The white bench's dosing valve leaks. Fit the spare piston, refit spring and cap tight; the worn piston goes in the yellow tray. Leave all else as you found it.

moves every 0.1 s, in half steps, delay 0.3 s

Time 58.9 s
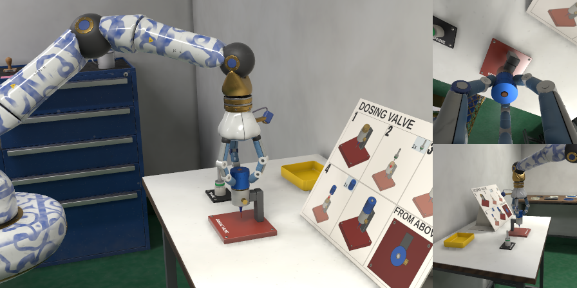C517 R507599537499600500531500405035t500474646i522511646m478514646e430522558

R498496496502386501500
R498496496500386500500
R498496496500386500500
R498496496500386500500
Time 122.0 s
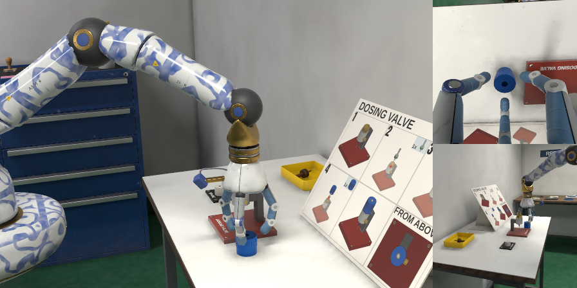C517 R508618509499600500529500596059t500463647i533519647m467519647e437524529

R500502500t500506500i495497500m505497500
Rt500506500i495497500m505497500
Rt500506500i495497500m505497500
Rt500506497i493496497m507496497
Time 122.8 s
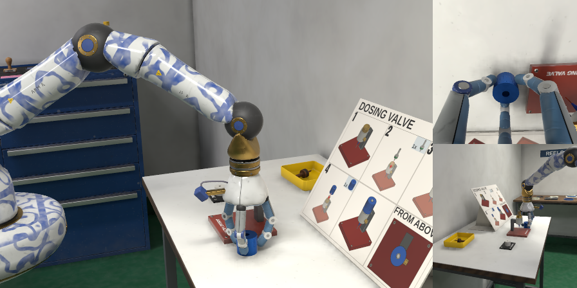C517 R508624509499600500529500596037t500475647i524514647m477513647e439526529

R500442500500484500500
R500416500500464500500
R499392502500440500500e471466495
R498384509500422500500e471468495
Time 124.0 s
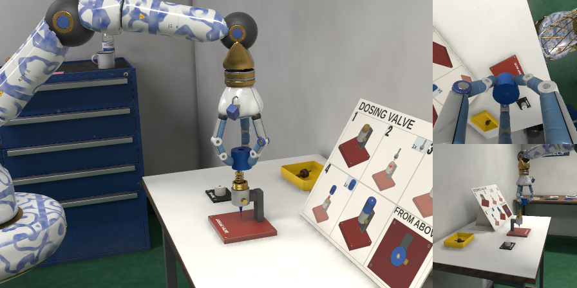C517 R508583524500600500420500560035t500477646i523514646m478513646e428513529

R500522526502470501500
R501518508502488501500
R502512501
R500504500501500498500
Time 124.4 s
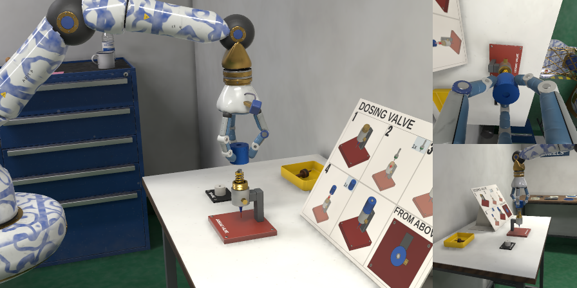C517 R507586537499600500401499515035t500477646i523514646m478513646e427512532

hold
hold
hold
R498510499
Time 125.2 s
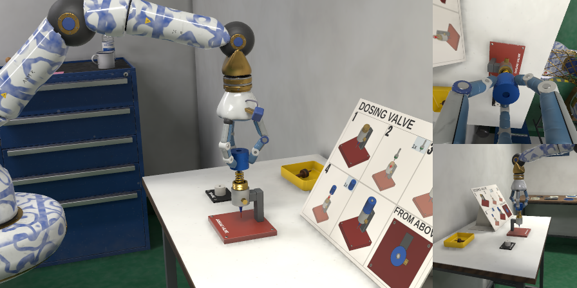C517 R507589538500600501401500512035t500477646i523514646m478513646e428513532

R500522500500500500500t500525487i467482479m533483478
R497514500
R500508500
R498504499
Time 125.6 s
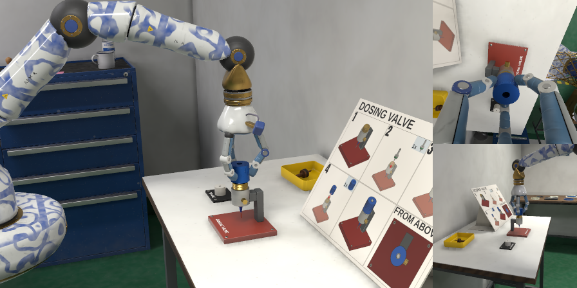C517 R507597538500600500401500511035t500477646i523514646m478513646e429514532

hold
hold
R500504500500510500500
R500504500500526500500
R498504499500548500500
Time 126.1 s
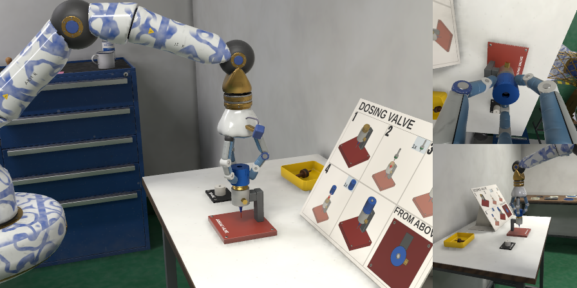C517 R507598538500600500401500511035t500476646i523513646m478513646e429514532

R498504499500568500500e502502520
R500504497500590503500
R500504497502608501500
R498504499500614500500
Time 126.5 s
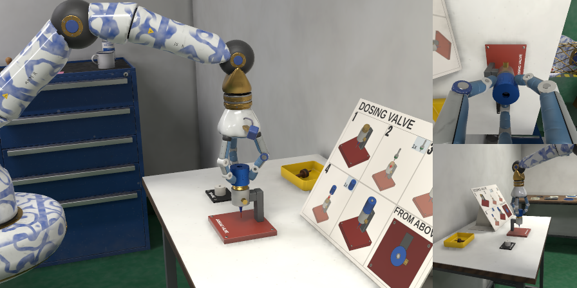C517 R507598538500600500405500530034t500476646i523513646m478513646e429514533

R498504499500616500500
R498504499500618500500
R497504498500618500500
R497504500502616501500e502506530
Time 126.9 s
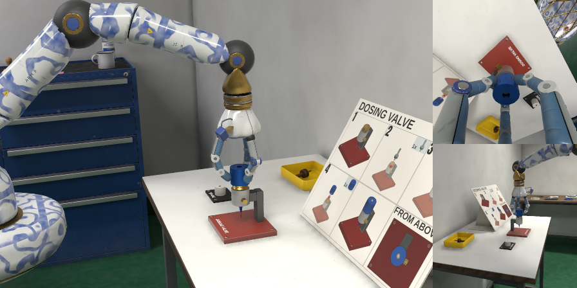C517 R507598537500600500451500587034t500477646i523513646m478513646e429515537

R497504500502616501500
R497504500499618502500i467483479m532482479
R497504500499618502500
R497502500500618500500
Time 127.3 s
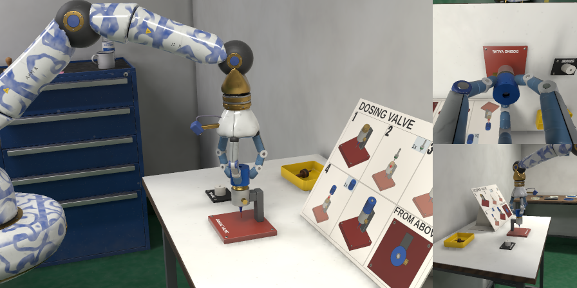C517 R507598537500600501526499597034t500477646i523513646m478513646e429515543

R497502500500616500500
R499502502502616501500
R499502502500616500500e504514531
R499502502500616500500
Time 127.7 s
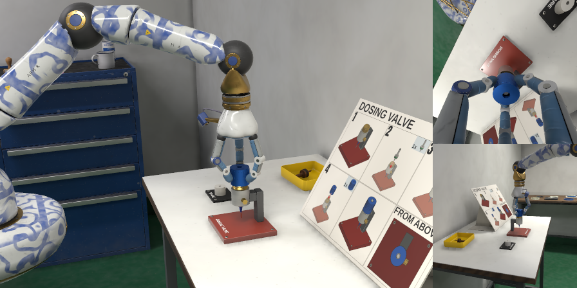C517 R506598537500600500595500531035t500477646i523514646m478513646e428516548

R499502502500616500500
R499500502502618501500
R500500500502616501500
R500500500500616500500i466484479m532481479
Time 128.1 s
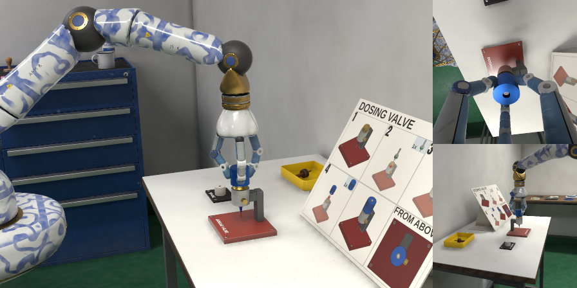C517 R506598538500600500590500457035t500477646i523514646m478513646e429519554

R500500500499618502500e506522528
R500502500499618502500
R500502500500616500500
R500500500500616500500
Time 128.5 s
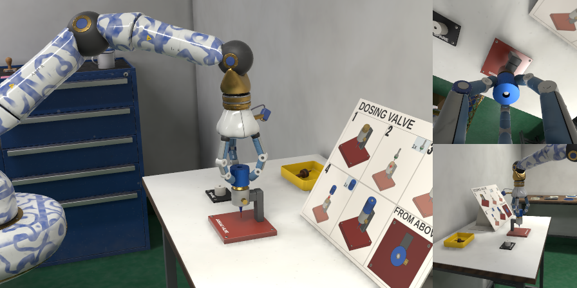C517 R507598538500600501514501401035t500477646i523514646m478513646e429522558

R500500500500616500500
R498502499500616500500e507524521
R500500497500616500500
R498500499500616500500
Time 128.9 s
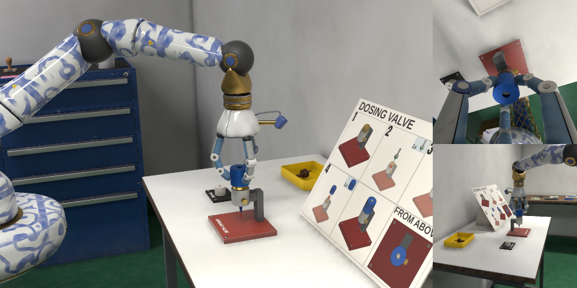C517 R507598538500600500432500426035t500477646i523514646m478513646e431526563

R498502499500608500500e509524517
R500500500502566501500
R500500500500524500500
hold
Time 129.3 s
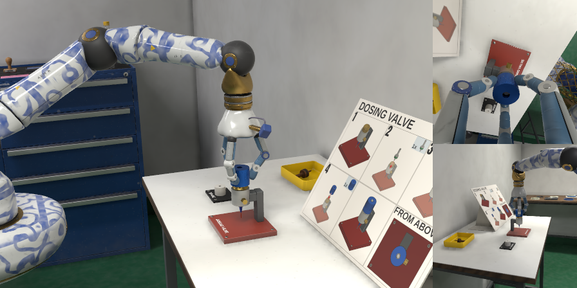C517 R508598537500600500400500506035t500477646i523514646m478513646e432531567

Rt500524488m533483479
Rt500519492i474487486m526487486
R497500500500498500500t500507498i490495497m510495497
R496498502500496500500t500499500i501500500m500500501
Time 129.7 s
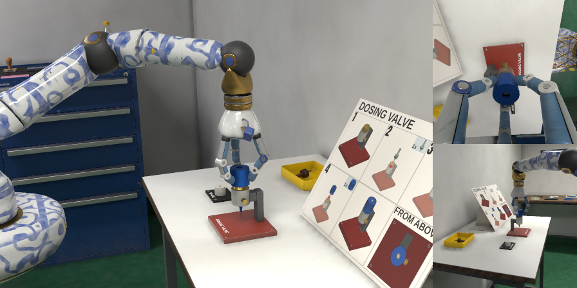C517 R508598537500600500406500535035t500477646i523514646m477513646e433533568

R496496502500492500500i501501500m499501500
R496496502500482500500t500499499i501501499
R497498500500444500500t500499499i501501500m499502499
R498498499500406500500t500496499i505503500m496503499
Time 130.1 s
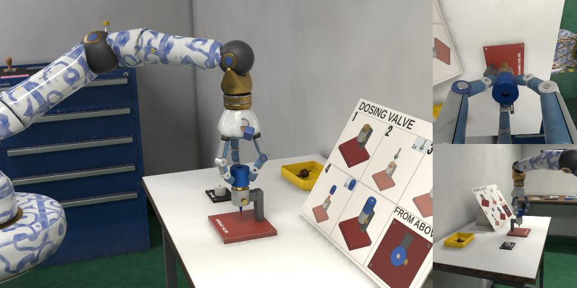C517 R507598537500600500406500533038t500474647i524514647m476512647e432533568

R500498500500392500500t500495499i504502500m496503500e497484488
R500500500500388500500t500495500i503501500
R500500500500388500500t500498500
R498498499500388500500
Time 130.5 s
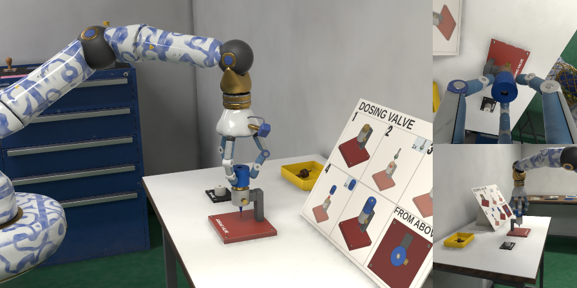C517 R507598537500600501401500483045t500470646i527516646m474515646e431530566

R500498500500386500500
R500500500500386500500e495486483
R500498500500386500500
R500498500500388500500
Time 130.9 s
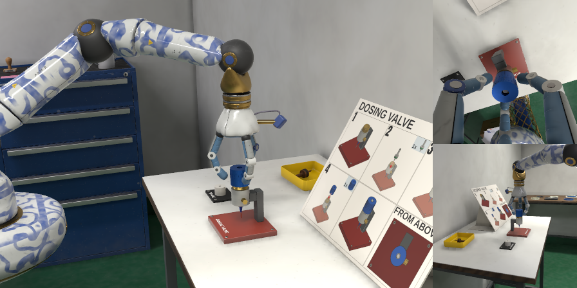C517 R507598538499600501448500414050t500467646i528517646m472516646e431526563

R501498498501388498500
R500500500500388500500
R498500499500388500500e498488483
R500500500500388500500
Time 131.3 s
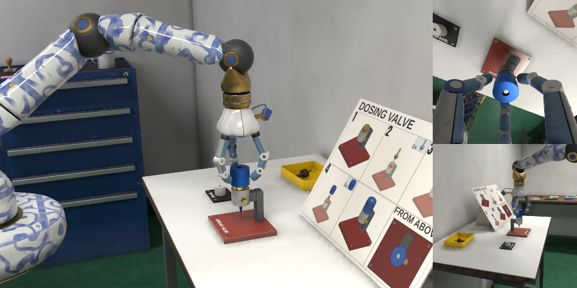C517 R507598538499600500532501405050t500467646i528517646m472516646e430522559

R500500500500386500500
R500500500500388500500
R500498500500388500500
R500500500500388500500
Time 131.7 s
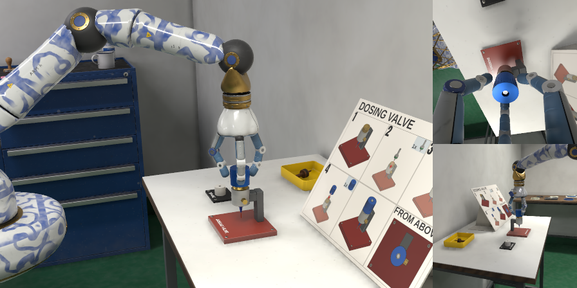C517 R507598538500600500593500462050t500467646i528517646m472516646e429519554

R500500500500386500500
R500500500500386500500e499496482
R500498500500388500500
R500498500500388500500
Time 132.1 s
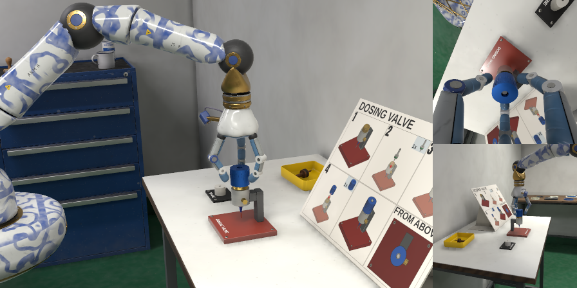C517 R507598538500600500589500546050t500467646i528517646m472516646e429516548

R498498499500388500500
R498500499500388500500
R500500500500388500500
R500500500500388500500
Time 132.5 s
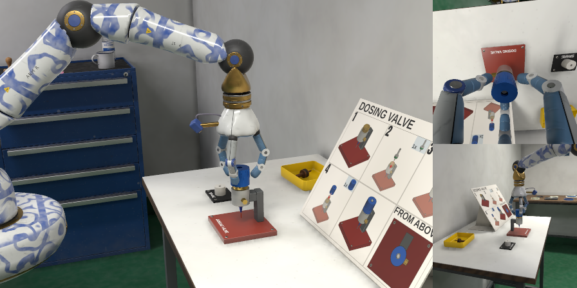C517 R507598538500600500523500597050t500467646i528517646m472516646e428515543

R500500500500386500500
R500498500500386500500e500498484
R500498500501388498500
R500500500501396498500
